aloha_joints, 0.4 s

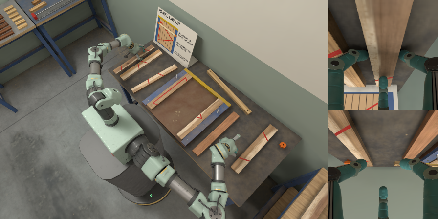R joints 38 85 -49 127 63 -63 12, 481 -418 989, 68 0 -73, 37 86 34, 67, tips 0 -42 146, 36 21 147, -35 21 146. L joints 74 66 -92 59 112 -57 -54, 563 599 873, 39 0 -92, -45 87 -19, 62, tips 0 39 147, 34 -19 147, -34 -19 147. Torso joints 404. Base. Camera -12 -516 2163, 26 40 -88, 75 -66 -8
[1.285, 1.150, -1.611, 1.033, 1.962, -0.998, -0.951, 0.44, 0.000, 0.039, 0.147, 0.034, -0.019, 0.147, -0.034, -0.019, 0.147, 0.661, 1.481, -0.853, 2.221, 1.102, -1.100, 0.203, 0.47, 0.000, -0.042, 0.146, 0.036, 0.021, 0.147, -0.035, 0.021, 0.146, 0.404, 0.000, 0.000, 0.000]

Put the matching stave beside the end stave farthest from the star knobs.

[1.286, 1.150, -1.611, 1.032, 1.962, -0.998, -0.951, 0.28, 0.000, 0.031, 0.146, 0.025, -0.015, 0.146, -0.025, -0.015, 0.146, 0.661, 1.481, -0.853, 2.221, 1.102, -1.100, 0.203, 0.47, 0.000, -0.042, 0.146, 0.036, 0.021, 0.147, -0.035, 0.020, 0.146, 0.404, 0.000, 0.000, 0.000]
